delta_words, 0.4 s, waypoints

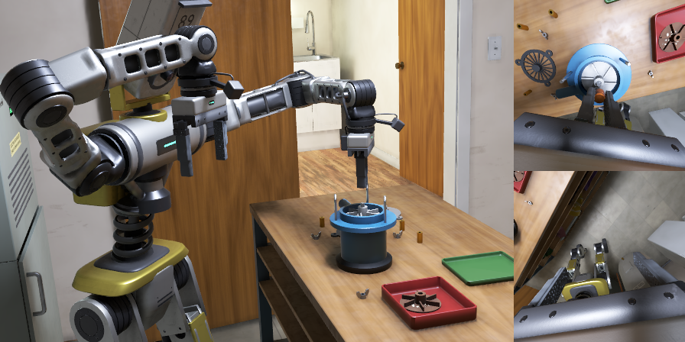R -111 273 1143, 0 100 0, -45 0 -89, 110. L 222 428 1487, 0 100 0, -29 0 -96, 17. Base. Camera 1497, -2 25 97, 100 6 0

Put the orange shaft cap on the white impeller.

R right 0 L down 29 away 1 tipaway 0 close 16 B500500500
